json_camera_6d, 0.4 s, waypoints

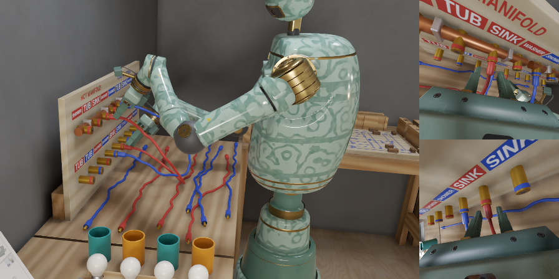R -303 13 1596, -66 75 -3, 8 12 99, 32. L -301 -92 1371, -63 61 48, 11 -54 84, 36. Base. Camera 1460, 6 -95 -32
{"right": {"position": [-0.303, 0.013, 1.596], "rotation": [-0.749, -0.649, 0.138, 0.081, 0.116, 0.990], "gripper": 0.032}, "left": {"position": [-0.301, -0.092, 1.371], "rotation": [-0.769, -0.578, -0.273, 0.109, -0.539, 0.835], "gripper": 0.036}, "base": [0.000, 0.000, 0.000]}

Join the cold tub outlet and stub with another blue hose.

{"right": {"position": [-0.290, -0.004, 1.652], "rotation": [-0.624, -0.752, 0.212, 0.244, 0.070, 0.967], "gripper": 0.037}, "left": {"position": [-0.297, -0.051, 1.308], "rotation": [-0.764, -0.533, -0.363, -0.048, -0.515, 0.856], "gripper": 0.048}, "base": [0.000, 0.000, 0.000]}
